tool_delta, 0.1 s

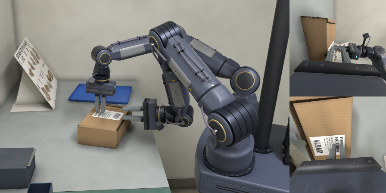R -159 539 1241, -3 100 0, -98 -3 19, 10. L -52 521 1171, -98 9 20, -9 -100 2, 24. Base. Camera 632, 1 36 93, 100 -4 0

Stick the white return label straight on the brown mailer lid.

R501477496500500500500 L564515506500500500506 B500500500
